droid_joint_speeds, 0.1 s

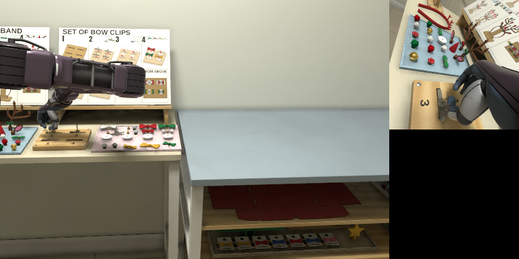R joints 73 37 -97 112 78 -41 -4, 396 24 54, -7 5 -100, 19 98 3, 5, tips 14 26 91, 15 52 92, 6 36 62, -8 34 55, -18 33 50. Torso joints 614. Base. Camera -618 -817 578, 88 28 -38, 31 -95 3

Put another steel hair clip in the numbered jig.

[-0.12, 0.01, 0.15, 0.32, -0.99, -0.42, 1.34, 0.94, 0.000, 0.000, 0.000, 0.000, 0.000, 0.000, 0.000, 0.000, 0.000, 0.000, 0.000, 0.000, 0.000, 0.000, 0.000, 0.000, 0.000, 0.000, 0.00]
